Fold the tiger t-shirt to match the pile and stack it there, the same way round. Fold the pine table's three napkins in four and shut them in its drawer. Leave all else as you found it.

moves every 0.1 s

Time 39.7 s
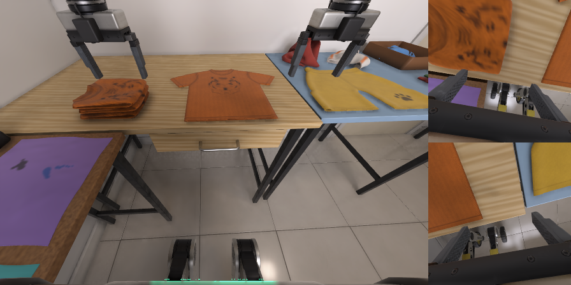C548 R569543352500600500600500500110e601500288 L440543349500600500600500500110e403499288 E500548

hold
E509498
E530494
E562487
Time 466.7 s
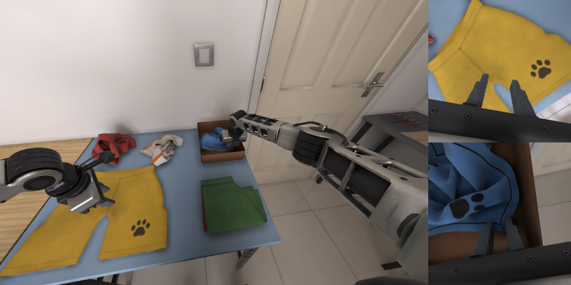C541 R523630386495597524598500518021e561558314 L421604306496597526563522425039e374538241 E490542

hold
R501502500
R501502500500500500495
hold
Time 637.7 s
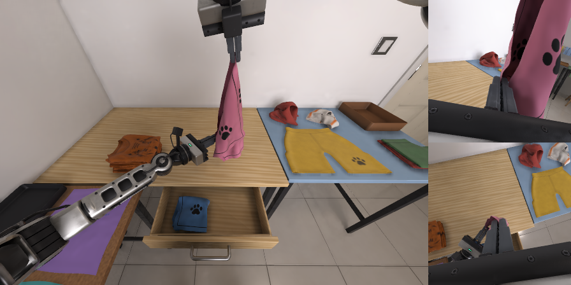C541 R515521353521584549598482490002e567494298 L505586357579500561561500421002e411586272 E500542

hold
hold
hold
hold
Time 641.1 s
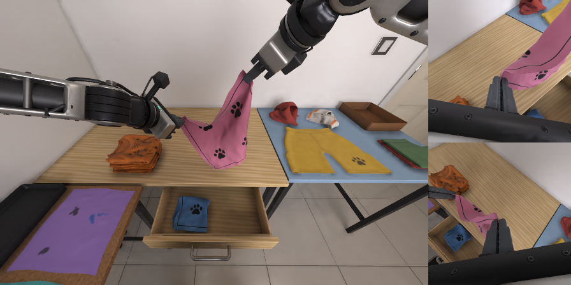C541 R522530346462572558558469576002e607513287 L475563348535563570564539434002e394505281 E500542

R503511496502486499500 L492493496495506508500e497494493
R504511497502486499500 L492494496494507508500e498491493
R504512497503487499500 L492495496494507508500e500490494
R504512497503487500500 L492495497494508508500e499496495
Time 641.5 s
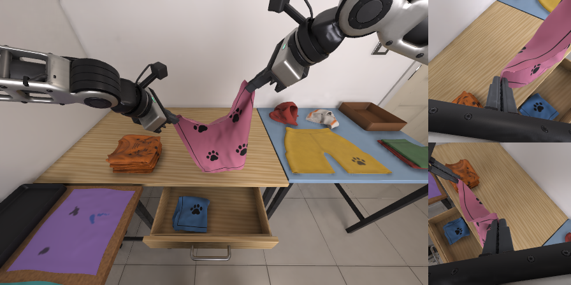C541 R524536345451570552540465584002e612519284 L472560346533572561552540425002e393501278 E500542

R503512497503487500500 L493495496494508507500e497502497
R503512497502487499500 L493495496493509507500e497502498
R502513497502487499500 L494496496493509506500e500499499
R503513497503488499500 L495496496494509506500
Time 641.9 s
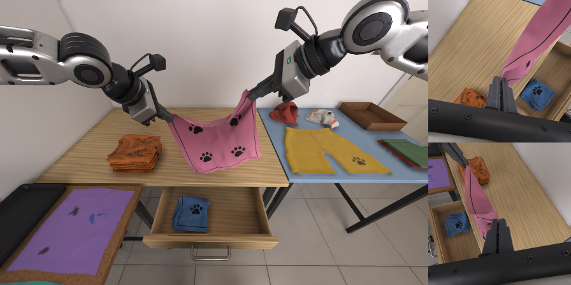C541 R525541343442569544523462590002e615524281 L469558344533581549538536415002e392501277 E500542

R503512498503489499500 L495496496494510506500
R503512498502489499500 L496496497493510505500
R502513498502490500500 L497497497493510504500
R502512498502490500500 L497497497494510504500
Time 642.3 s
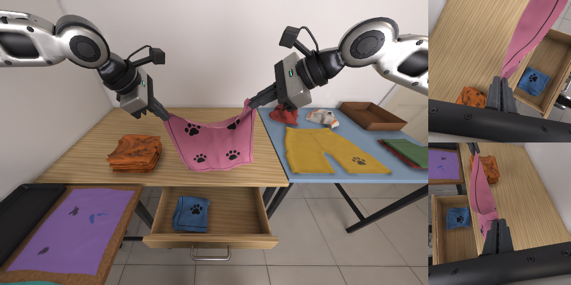C541 R526546342436567537508458590002e617528279 L467556343533588536522530407002e393501278 E500542

R503511497502491499500 L497497497494509504500
R503511497502492499500 L497498497494508504500
R502510498501492500500 L498498497495508503500
R501509499501492500500 L499498498495507502500
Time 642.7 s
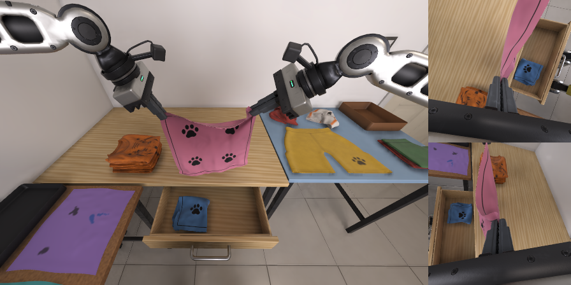C541 R527551341432567530496456589002e617531278 L466555342532592524508523403002e395502280 E500542

R501509499501494499500 L499498498495507502500
R501508499501495499500 L499498498496506502500
R501504499
R500501499e501497499 L500500500499501500500
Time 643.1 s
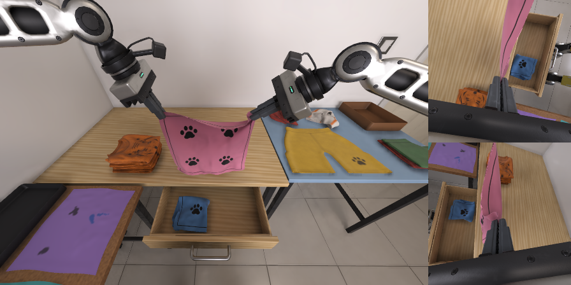C541 R528554341431567526489454588002e617533278 L465554341531594517500517402002e396502282 E500542

hold
hold
hold
hold
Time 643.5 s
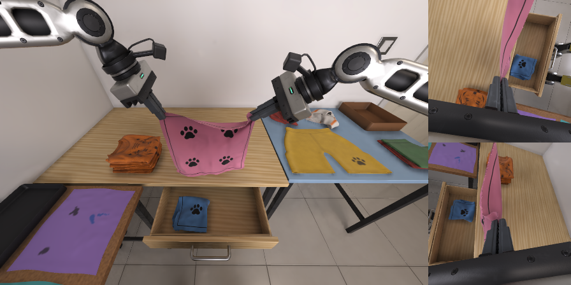C541 R528554341431567526489454588002e617532278 L465554341531594516500517401002e396502282 E500542

hold
hold
hold
R501501493499499505500 L500501493
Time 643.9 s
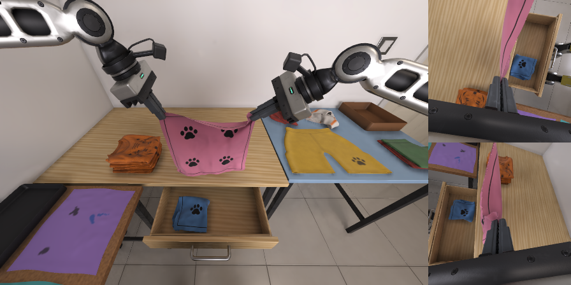C541 R528554341431567526489454588002e618532278 L465554341531594516500517401002e396502282 E500542

R502501486498498510500 L500501485
R503501483497497512500 L500501482
R502503484497497511500 L500502484e494497491
R502504486497498511500 L500505486
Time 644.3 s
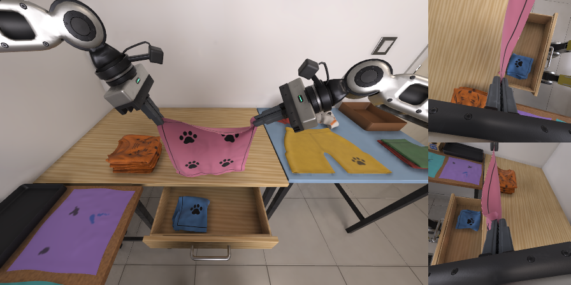C541 R529555334420556521493456590002e622536271 L465555334531594516500517402002e393502278 E500542

R502505486497498511500 L500505486
R502505487497497512500 L500505486
R501506488497497512500 L500506488
R501507490497498511500 L500507489
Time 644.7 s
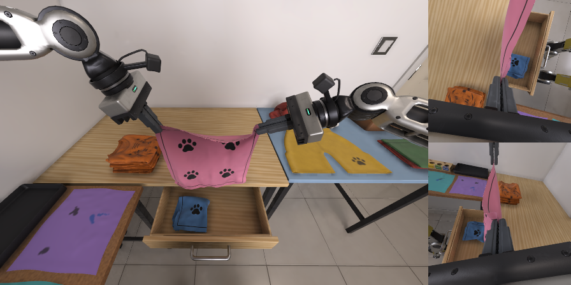C541 R530557329411542516497460591002e625541264 L465557329531594516500517401002e391503276 E500542

R501508490497498511500 L500507490
R501508491497498511500 L500508492
R501508492497498511500 L500508493
R501508494497497511500 L500509494
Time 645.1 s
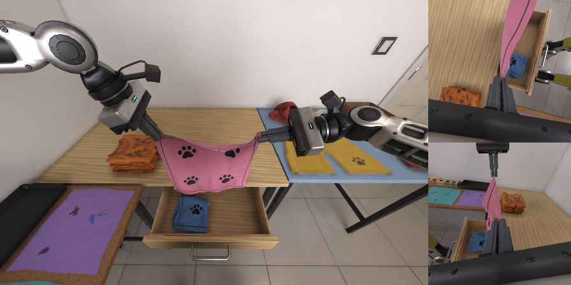C541 R530561324405527512501464593002e626545260 L465561325531594516500517401002e389504275 E500542

R501509495497497511500 L500509495
R500511496498499507500 L500510496
R500513496e498511497 L500512497
R500515497e498513496 L499515497
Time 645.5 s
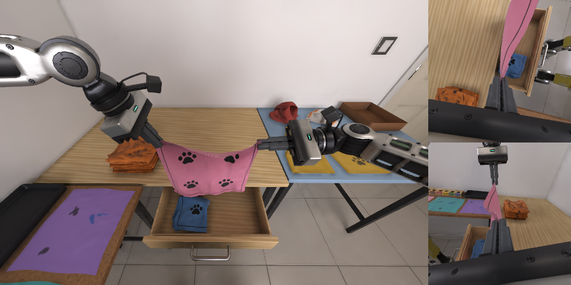C541 R530565323402517509503466594002e625549258 L465565323531594516500517401002e388506274 E500542

R500518498e497514497 L500518498e500502501
R500519499e497513497 L500519499
R500518499e496514497 L500518499
R500511499 L500512499
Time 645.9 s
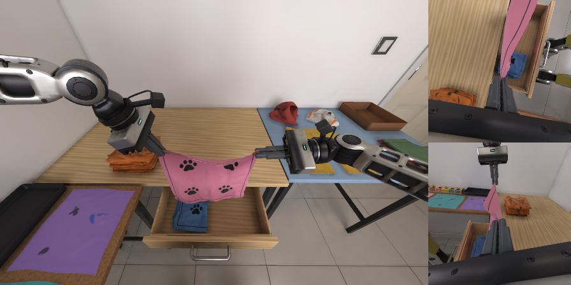C541 R530573322402517509503466594002e624556257 L465573322531594516500517401002e388507275 E500542

hold
hold
hold
hold
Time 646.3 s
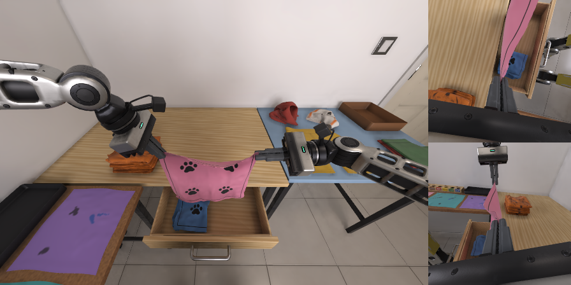C541 R530574322402517509503466594002e624556257 L465574322531594516500517401002e389507276 E500542

hold
hold
hold
hold
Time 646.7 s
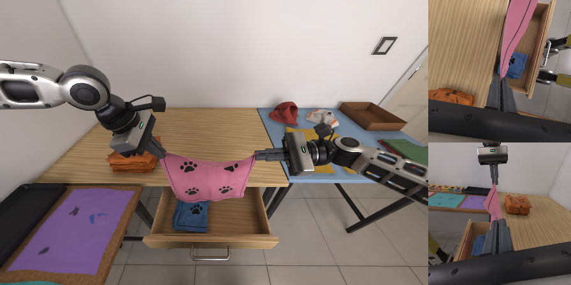C541 R530574322402517509503466594002e624556257 L465574322531594516500517401002e389507276 E500542

hold
hold
hold
R501501509501501499500 L499501509501500500500
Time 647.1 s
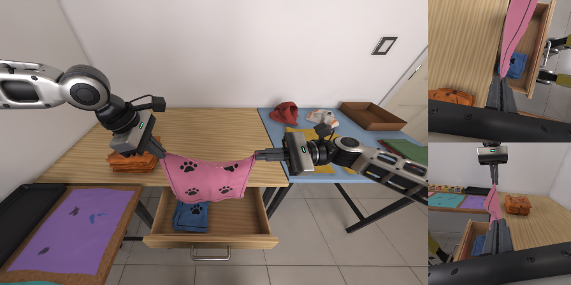C541 R530574322402517509503466594002e624556257 L465574322531594516500517401002e389507276 E500542

R501502518503502499500 L499501517
R501503521504502498500 L500502521502500500500
R501503521503502498500 L500503521
R501503520503503498500 L499503520502500500500
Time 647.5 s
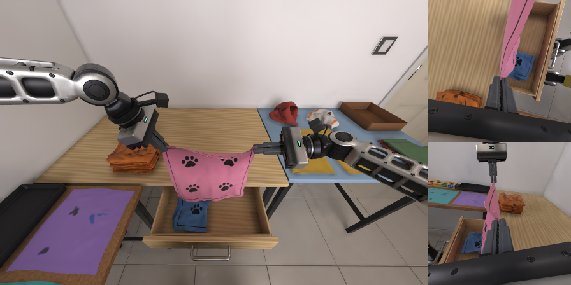C541 R531575330403519513505462592002e621559261 L465575330531593518500519402002e391508279 E500542

R501503520503503498500 L499503520502500500500
R501503520503503498500 L499503520
R501503521504503498500e494502511 L500504521502500500500
R501504521504503498500e494502510 L500504521
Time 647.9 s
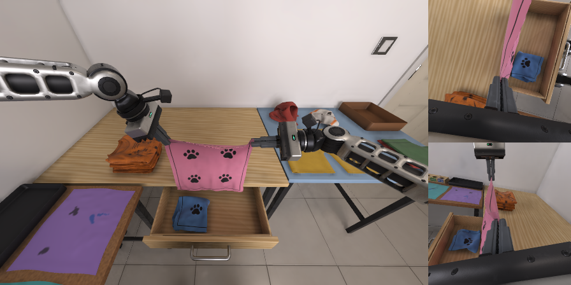C541 R531577339404521518507457590002e618560266 L465577339531593520500522402002e394510283 E500542

R501504520503502498500e493503510 L499504520502500500500
R500505520503502498500e492503511 L499504520502500500500
R500505520504503498500e492503510 L500505520502500501500
R501505520504503499500e492503510 L500505520502500501500
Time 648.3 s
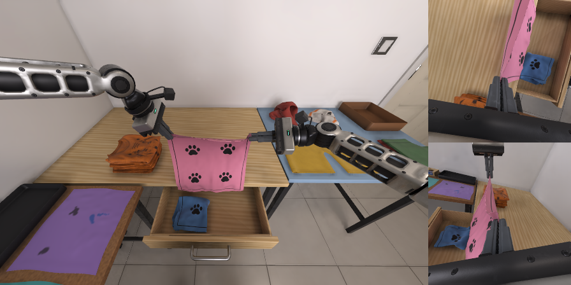C541 R531579348405523522509452587002e615562271 L465579348531592523500524403002e397511287 E500542

R501504520504503498500e492503510 L500505520502500500500
R500505521504504497500e492502510 L500505521503500500500
R500505521505504496500 L500505521503500500500
R501506521505504495500 L500505521503500500500
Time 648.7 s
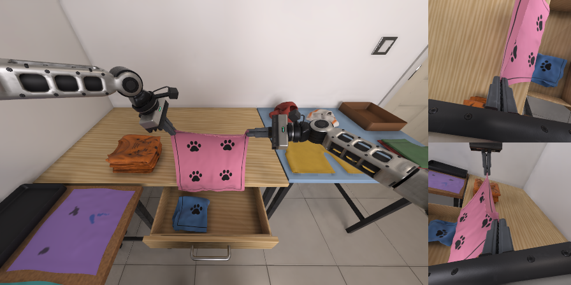C541 R531581357407525528511446583002e611563275 L465581357531592526499527404002e401514291 E500542

R501507521505505495500 L499507521504500500500e509504508
R500508521506505496500 L499508521504500500500
R500508521506504496500 L500508521504500500500
R500508521505504495500 L500508521503500500500
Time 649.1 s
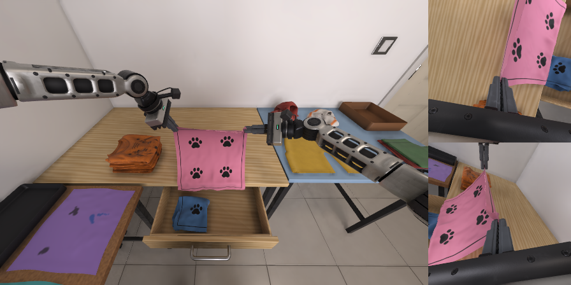C541 R531584366411528536512439578002e607564279 L465584367531590531500532405002e405516295 E500542

R500508521505505495500 L500508521503500500500
R500508520506505495500 L500508519504500500500
R501508518506504495500 L500508518504500500500
R501508517505504496500 L500508518503500500500
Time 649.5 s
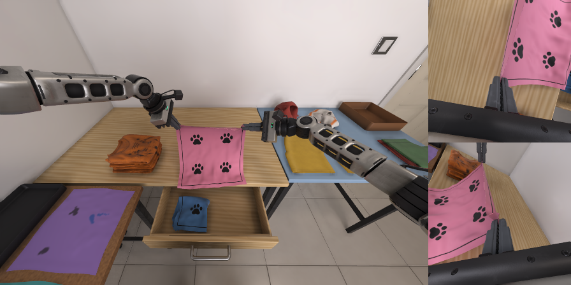C541 R532587375416532544512432572002e603565283 L465588375531588535500537407002e409521298 E500542

R500509517503503496500 L500508517503500500500
R500509517503503496500e490498510 L500509516503500500500e510506506
R500509516503503496500 L499509516503500500500
R501508516503503496500 L500508516504500500500
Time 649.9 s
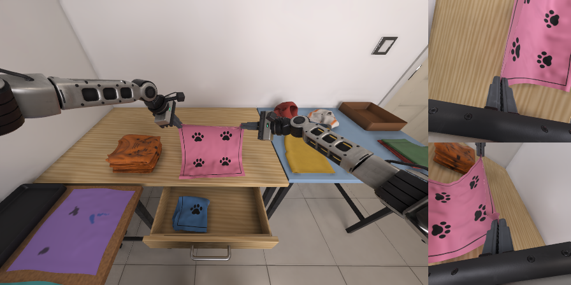C541 R531591382420534549511427568002e598565287 L465592382531587538500540408002e413524301 E500542

R501509515503503496500 L500509515
R500509515504503496500 L500509515503500500500
R500510514504503495500 L500509514503500500500
R500509513503503495500 L500509514503500500500
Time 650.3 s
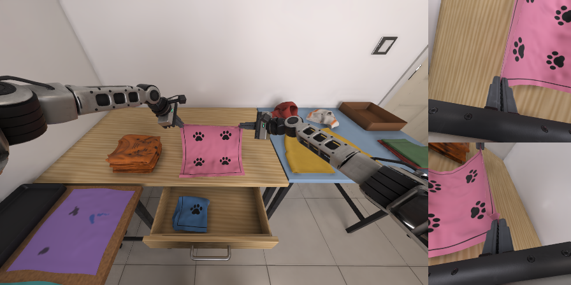C541 R532596389424536554509423564002e593566290 L465596389532585542499544410002e417530303 E500542

R500509512503503496500 L499509513503500500500
R501506508 L500506507
hold
L500499500
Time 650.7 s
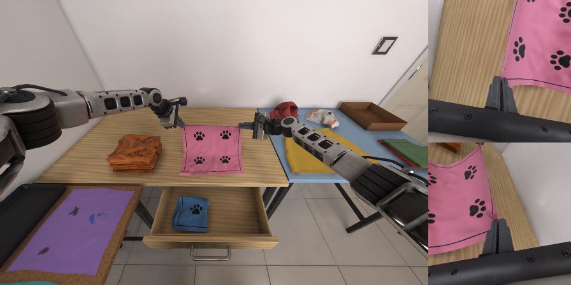C541 R532598392427537557508422562002e590566292 L465598392532584544500546411002e420533304 E500542

hold
hold
hold
hold
R500501495501498498500 L499501495501500501500
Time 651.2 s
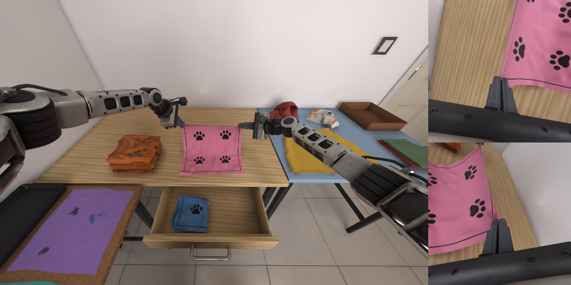C541 R532598392427537557508421561002e590566292 L465598392532584544499547412002e420533304 E500542

R500502491501495497500 L499501490502500501500
R501502489501494497500 L499502487502500500500
R501502489501494497500 L500502487502500500500
R500503489501494496500 L500504487e491490495
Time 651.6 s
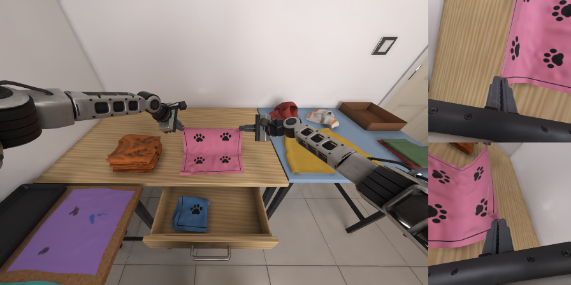C541 R532599387424540551498420561002e592566290 L465599387531583547499549413002e415530302 E500542

R500503489501494496500 L500503487501500500500
R500504489501493496500 L500504487502500500500
R500505489502492496500 L500505487503500500500
R500506489502492496500 L500506487
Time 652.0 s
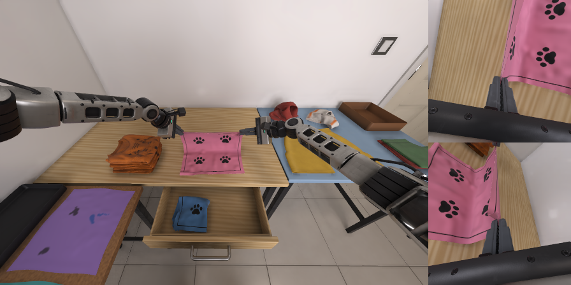C541 R532601382422544544487419558002e593566289 L465601381531581549500552415002e411526300 E500542

R500507489502492495500 L500507487502500500500
R500507489502491495500e502497501 L500507488503500500500e491503495
R500508488502491496500e502497501 L501508488503500500500e490506495
R500508488502491496500 L500510488502500500500e490507494
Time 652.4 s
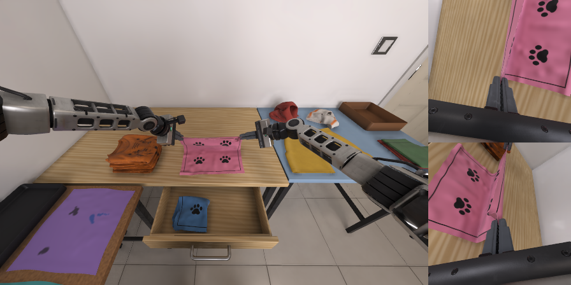C541 R532604377420548535474419553002e594566289 L465604375531579552500555417002e407527298 E500542

R501510488502491495500 L500509488503500500500e489511494
R501510488502491495500 L500510488503500500500
R500510488502491496500 L500510488503500500500
R500511488502492496500 L501511488503500500500
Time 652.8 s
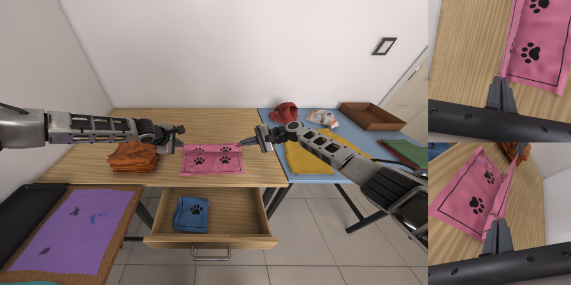C541 R532610372419552526463419546002e593566289 L465610370531577556500559419002e403532296 E500542

R500511489502492495500 L501511488503500500500
R500511488502491495500 L500510488
R500510488502491496500 L500510487502500500500
R500511488502491496500 L501511486503500500500
